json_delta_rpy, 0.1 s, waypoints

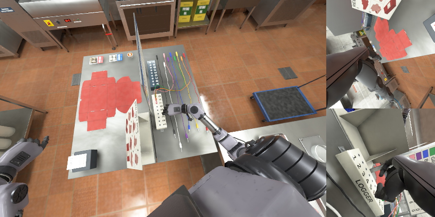R 422 -206 85, 62 20 -76, 19 90 39, 8, tips 16 30 108, 22 63 109, 5 43 74, -11 40 66, -27 38 60. L 545 431 353, 77 41 -49, -28 90 33, 71, tips 15 12 123, 26 -104 124, 5 -44 74, -11 -40 66, -27 -37 59. Base. Head -34 69. Camera 206 -32 843, 30 -20 -93, -57 -82 0

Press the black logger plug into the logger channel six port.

{"right": {"position": {"x": -50.0, "y": -2.1, "z": 0.0}, "rotation": {"roll": 0.4, "pitch": 22.7, "yaw": -5.6}, "thumb": {"thumb_x": 0.3, "thumb_y": -0.6, "thumb_z": -0.2}, "index": {"index_x": 0.4, "index_y": 0.4, "index_z": 0.1}, "middle": {"middle_x": 0.0, "middle_y": 0.1, "middle_z": -0.1}, "ring": {"ring_x": -0.2, "ring_y": 0.2, "ring_z": -0.4}, "little": {"little_x": -0.3, "little_y": 0.1, "little_z": -0.1}}, "left": {"position": {"x": 0.2, "y": 0.0, "z": 0.4}, "rotation": {"roll": -0.2, "pitch": 0.0, "yaw": 0.2}, "grip": 0.76, "thumb": {"thumb_x": 0.0, "thumb_y": -0.3, "thumb_z": 0.1}, "index": {"index_x": 0.1, "index_y": -1.0, "index_z": 0.0}, "middle": {"middle_x": 0.0, "middle_y": -0.4, "middle_z": -0.1}, "ring": {"ring_x": 0.2, "ring_y": 0.7, "ring_z": 0.1}, "little": {"little_x": 0.1, "little_y": 0.0, "little_z": -0.1}}, "base": {"forward": -0.3, "left": 0.1, "turn_left": 0.0}, "head": {"pan": 0.7, "tilt": -0.1}}
